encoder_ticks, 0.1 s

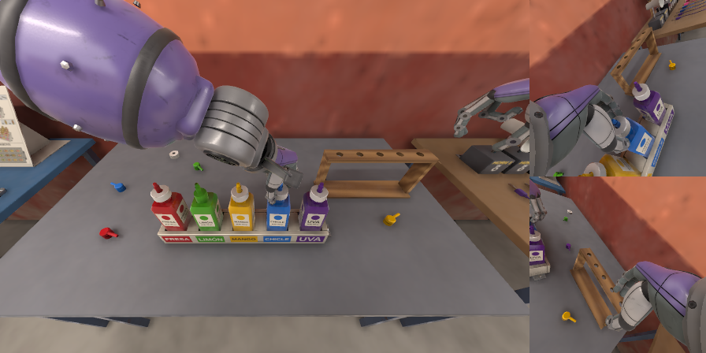R joints 138 83 -91 88 106 -75 -24, 489 -441 289, 0 0 -100, 87 49 0, 46, tips 15 16 124, 24 77 125, 6 77 125, -10 40 66. L joints 151 23 -120 126 65 -48 82, 433 -32 187, -1 0 -100, -84 55 1, 43, tips 15 -18 124, 24 -75 125, 6 -76 126, -10 -40 66. Torso joints 405. Base. Head 0 45. Camera 177 1 487, 71 0 -71, 0 -100 0
3621,2995,1015,3047,3259,1191,1775,46,15,16,124,24,77,125,6,77,125,-10,40,66,3765,2313,681,3481,2788,1507,2986,43,15,-18,124,24,-75,125,6,-76,126,-10,-40,66,405,0,0,2048,2048,2560

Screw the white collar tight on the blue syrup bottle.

3620,2996,1015,3047,3259,1191,1775,46,14,16,124,23,77,125,6,77,125,-10,40,65,3748,2223,733,3471,2817,1268,3307,43,15,-17,124,24,-75,125,6,-76,125,-10,-40,66,405,0,0,2048,2048,2560
